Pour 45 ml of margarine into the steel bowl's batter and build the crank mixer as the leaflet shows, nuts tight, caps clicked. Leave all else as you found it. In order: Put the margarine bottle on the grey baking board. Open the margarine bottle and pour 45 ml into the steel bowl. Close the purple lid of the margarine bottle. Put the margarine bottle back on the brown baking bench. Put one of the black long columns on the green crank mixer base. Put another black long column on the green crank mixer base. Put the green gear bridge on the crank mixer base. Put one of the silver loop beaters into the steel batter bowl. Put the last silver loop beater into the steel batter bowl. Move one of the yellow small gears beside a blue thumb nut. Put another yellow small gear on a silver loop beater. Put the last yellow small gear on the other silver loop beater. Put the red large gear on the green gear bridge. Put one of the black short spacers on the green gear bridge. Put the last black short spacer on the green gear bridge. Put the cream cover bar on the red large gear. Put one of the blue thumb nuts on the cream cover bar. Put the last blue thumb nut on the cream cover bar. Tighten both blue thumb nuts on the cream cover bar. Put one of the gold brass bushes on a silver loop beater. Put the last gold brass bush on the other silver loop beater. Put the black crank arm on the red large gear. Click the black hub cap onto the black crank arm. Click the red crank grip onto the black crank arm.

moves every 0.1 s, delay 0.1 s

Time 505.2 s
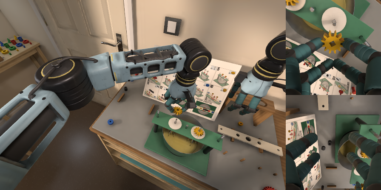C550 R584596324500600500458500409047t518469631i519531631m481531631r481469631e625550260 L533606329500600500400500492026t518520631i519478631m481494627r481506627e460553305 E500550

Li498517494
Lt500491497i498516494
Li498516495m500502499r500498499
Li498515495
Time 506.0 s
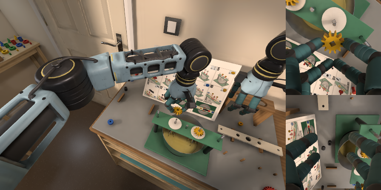C550 R584596324500600500458500409047t518469631i519531631m481531631r481469631e625550260 L533606329500600500400500492026t519520631i519478631m481494627r481507627e460553305 E500550

Lt500488496i498519493m500505497r500495497
Li498520493m500506497r500494497
Li498520493
Lt500487496i498521492m500507497r500493497
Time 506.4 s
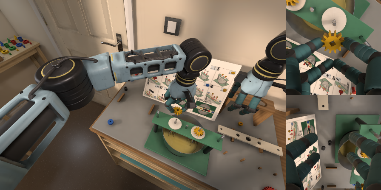C550 R584596324500600500458500409047t518469631i519531631m481531631r481469631e625550260 L533606329500600500400500492025t519520631i519478631m481494626r481506626e460553305 E500550

Li498521492
Li498521492
Lt500488496i498520492m500506497r500494497
Lt500489496i498519493m500504498r500496498
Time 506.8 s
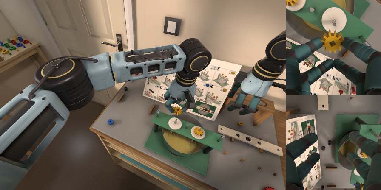C550 R584596324500600500458500409047t518469631i519531631m481531631r481469631e625550260 L533606329500600500400500492025t519519631i519478631m481494627r481506627e460553305 E500550

Lt499490497i498518494
Li498517494m500503499r500497499
Li498518493m500504498r500496498
Li498518494
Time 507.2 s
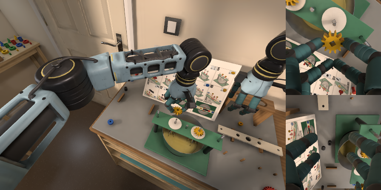C550 R584596324500600500458500409047t518469631i519531631m481531631r481469631e625550260 L533606329500600500400500492026t518520631i519478631m481494627r481507627e460553305 E500550

Li498517494
Li498517495m500503499r500497499
Li498517495
Li498517495
